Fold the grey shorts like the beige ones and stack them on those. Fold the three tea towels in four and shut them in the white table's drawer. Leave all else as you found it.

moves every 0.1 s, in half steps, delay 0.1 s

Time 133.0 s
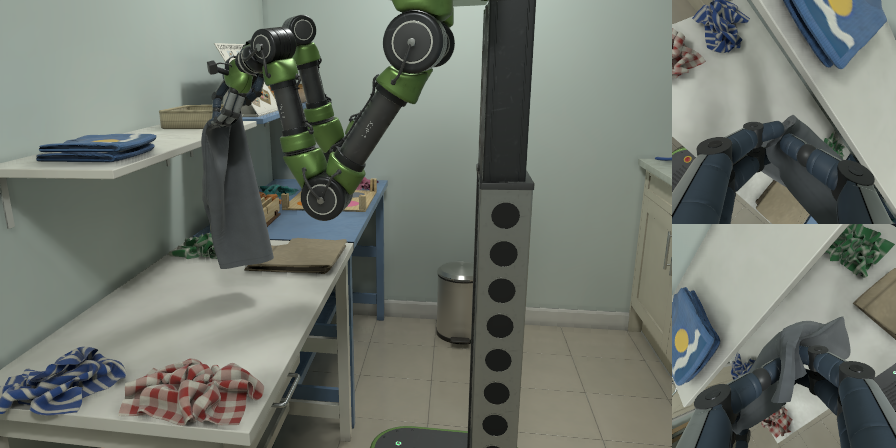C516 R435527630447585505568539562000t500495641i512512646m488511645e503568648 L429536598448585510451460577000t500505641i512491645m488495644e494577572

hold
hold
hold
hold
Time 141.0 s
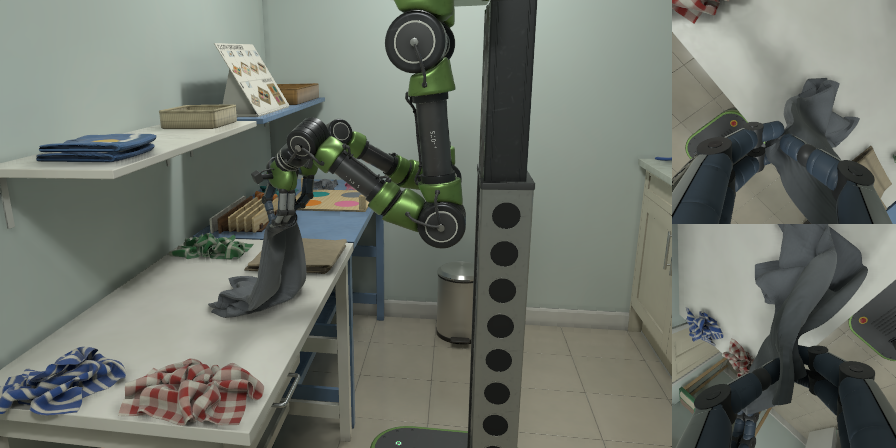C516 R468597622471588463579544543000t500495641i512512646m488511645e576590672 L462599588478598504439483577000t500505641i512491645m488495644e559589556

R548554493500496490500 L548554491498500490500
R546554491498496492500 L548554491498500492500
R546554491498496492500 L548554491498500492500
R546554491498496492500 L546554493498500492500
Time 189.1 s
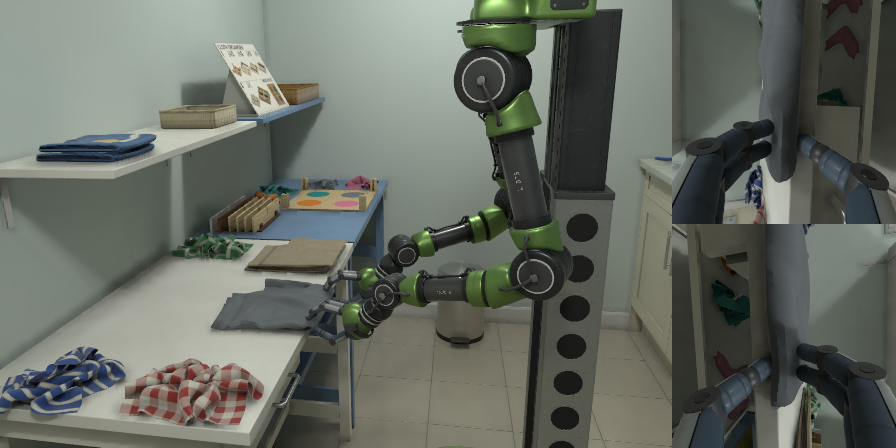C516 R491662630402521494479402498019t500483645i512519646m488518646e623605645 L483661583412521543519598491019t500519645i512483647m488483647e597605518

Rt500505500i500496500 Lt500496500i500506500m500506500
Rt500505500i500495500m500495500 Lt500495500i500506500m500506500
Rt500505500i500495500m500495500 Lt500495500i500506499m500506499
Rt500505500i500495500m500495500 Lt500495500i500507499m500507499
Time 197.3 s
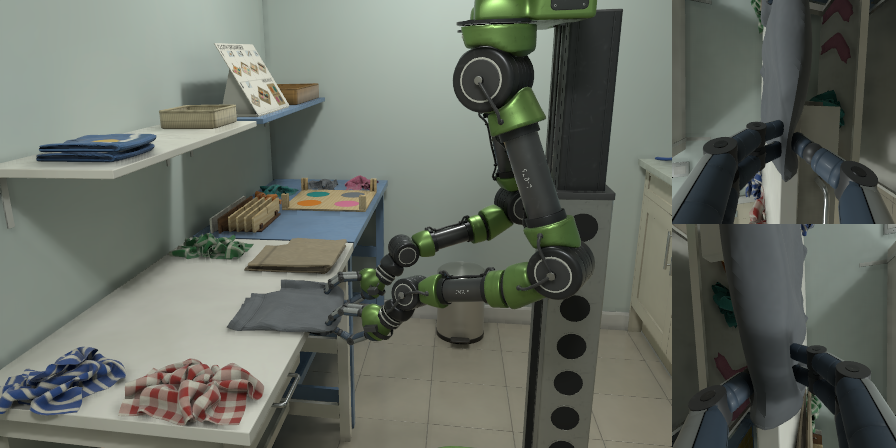C516 R491661629402521493479402499011t500482646i512511648m488511647e623605645 L494661581412521543519598491003t500513645i512493647m488494647e604601510

Rt500502499i500492499m500494499
Rt500502499i500491498m500493499
Rm500493499
Rt500502499i500496498m500493499
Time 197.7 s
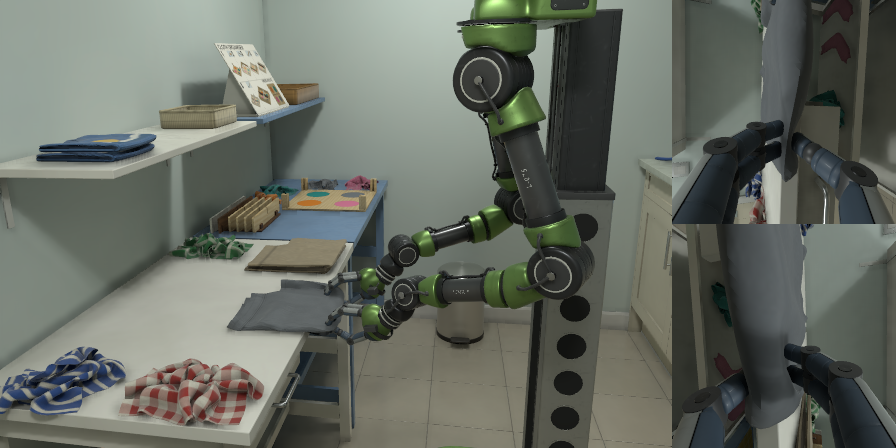C516 R491661629402521493479402499010t500480646i512507648m488506648e623605645 L494661581412521543519598491003t500513645i512493647m488494647e604601510

Rt500507498i500493497m500495498
Rt500518493i500485493m500488494
Rt500527488i500478489m500482490
Rt500528486i500476487m500480488
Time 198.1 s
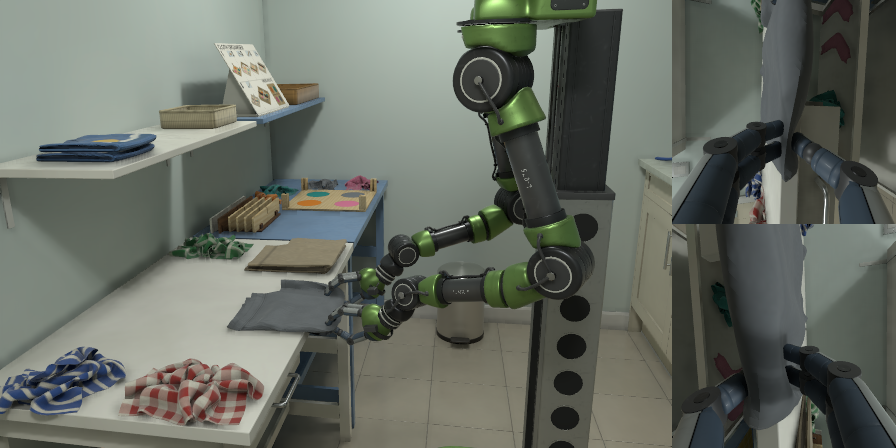C516 R491661629402521493479402499006t500482645i512506648m488504647e623605645 L494661581412521543519598491003t500513645i512493647m488494647e604601510

hold
Rm500481489
hold
Rt500526487
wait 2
Lt500477488i500518491m500517491
Lt500495496i500500497m500499497
Lt500517500i500480500m500477500
Lt500525501i500472500m500471500
Lt500527501i500473500m500472500
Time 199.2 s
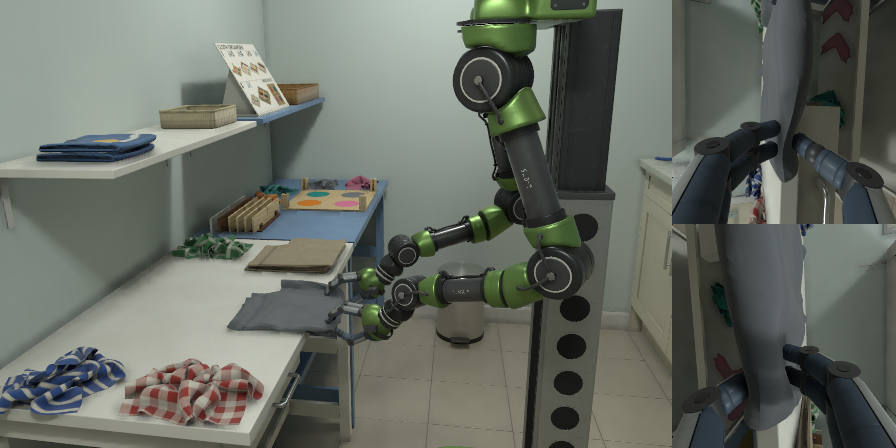C516 R491661629402521493479402499005t500482645i512506648m488504646e623605645 L494661581412521543519598491031t500525645i512478647m488477647e604601510

Lt500514500i500484500m500485500
Lt500504500i500494500
Lt500499500m500499500
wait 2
L496500502
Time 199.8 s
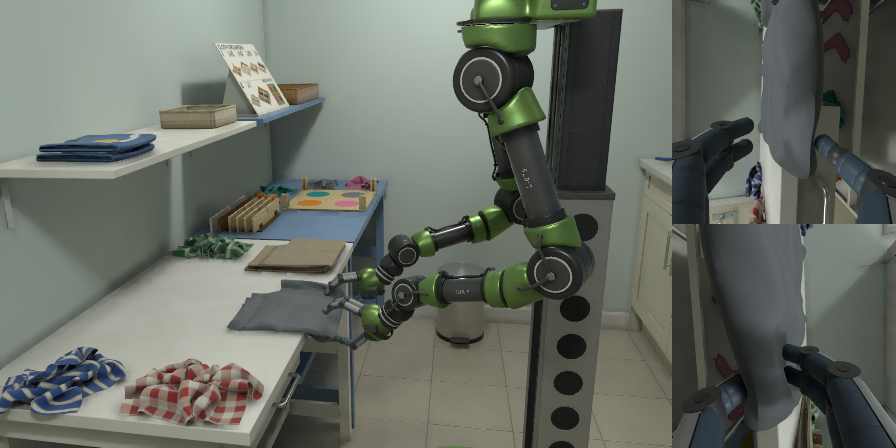C516 R491661629402521493479402499005t500482645i512506648m488504646e623605645 L494661581412521543519598491058t500538646i512463647m488463647e604601510

L488500506
L478500511
L472500513
L468498515
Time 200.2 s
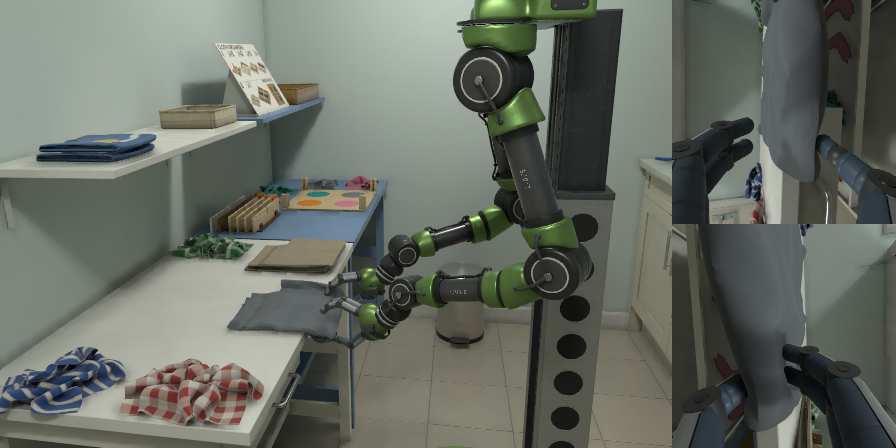C516 R491661629402521493479402499005t500482645i512506648m488504646e623605645 L491662582412521543519598491058t500538646i512463647m488463647e602602512

L468498517
L472498515
L478498513502498500500
hold
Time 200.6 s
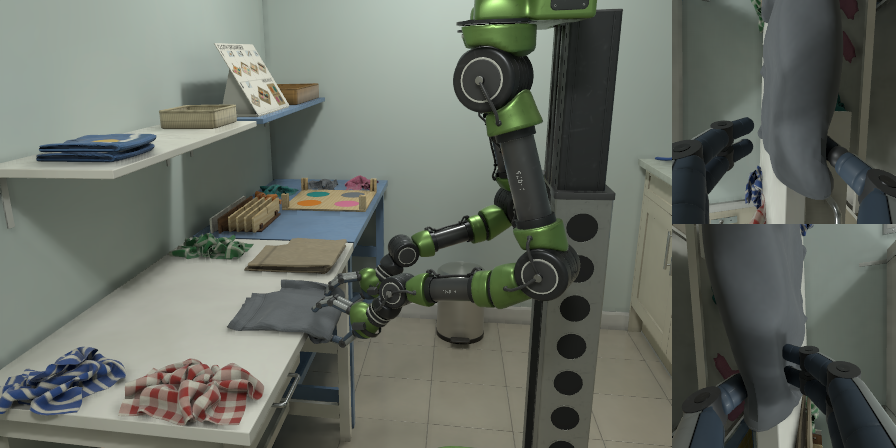C516 R491661629402521493479402499005t500482645i512506648m488504646e623605645 L486661585412521543519598491058t500538646i512463647m488463647e598604515

L494500504
hold
hold
L500498500
hold
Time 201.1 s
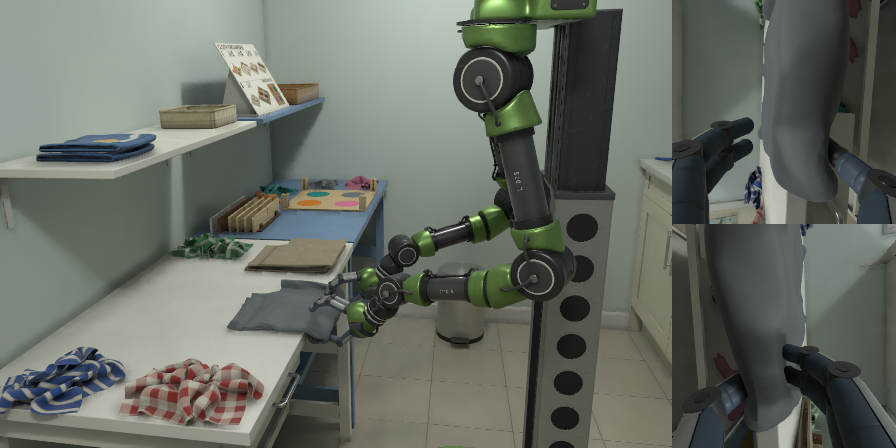C516 R491661629402521493479402499005t500482645i512506648m488504646e623605645 L485661585412521543519598492058t500538646i512463647m488463647e598604516

Lt500495500i500505500m500505500
hold
Lt500495500i500505500m500505500
Lt500495500i500506500m500505500
Lt500495500i500506500m500505500
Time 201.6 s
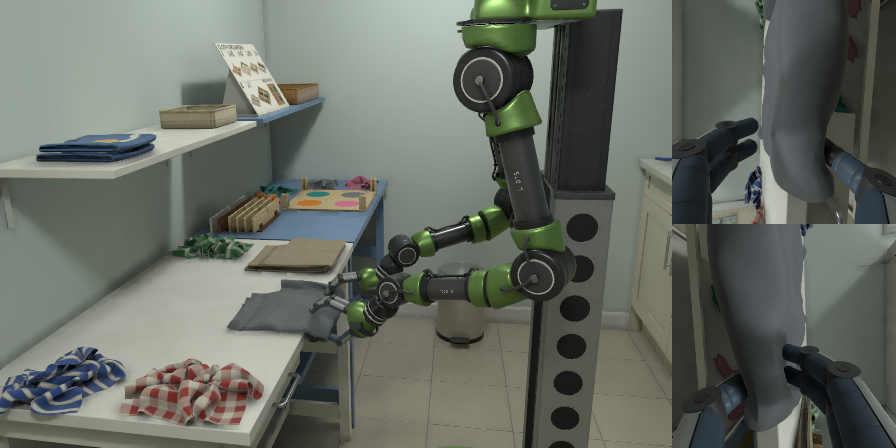C516 R491661629402521493479402499005t500482645i512506648m488504646e623605645 L485661585412521543519598492048t500533646i512469647m488468647e598604516

Lt500494500i500506500m500506500
Lt500494500i500506500m500506500
Lt500494500i500506500m500506500
Lt500494500i500506500m500506500
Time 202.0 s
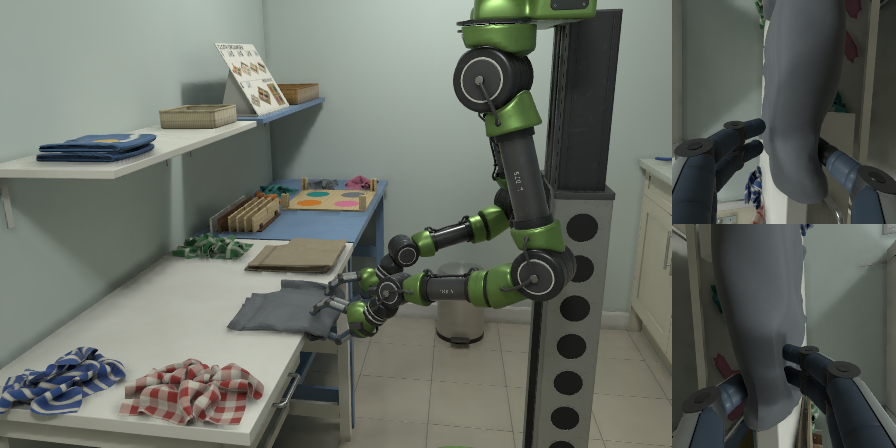C516 R491661629402521493479402499005t500482645i512506648m488504646e623605645 L485661585412521543519598492035t500527646i512476647m488475647e598604516

Lt500494500i500506500m500506500
Lt500494500i500506500m500506500
Lt500494500i500506500m500506500
Lt500494500i500506500m500506500
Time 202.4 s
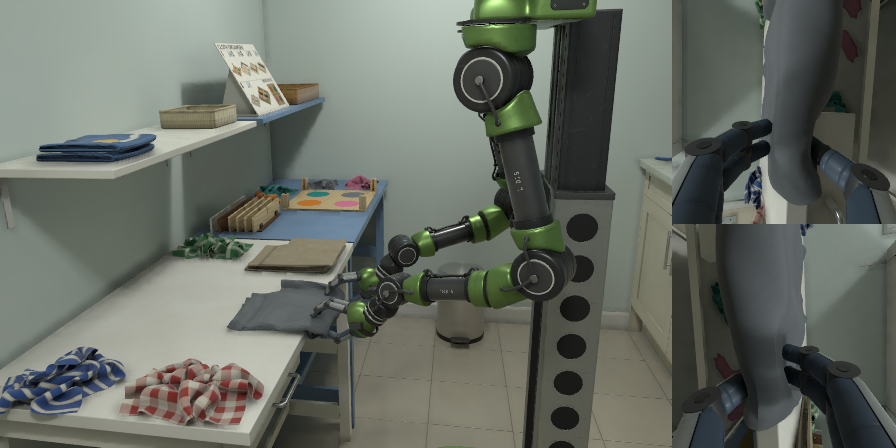C516 R491661629402521493479402499005t500482645i512506648m488504646e623605645 L485661585412521543519598492022t500521646i512482647m488481647e598604516

Lt500493499i500506499m500506499
Lt500493499i500507499m500506499
Lt500493499i500506499m500506499
Lt500494500i500506500m500505500
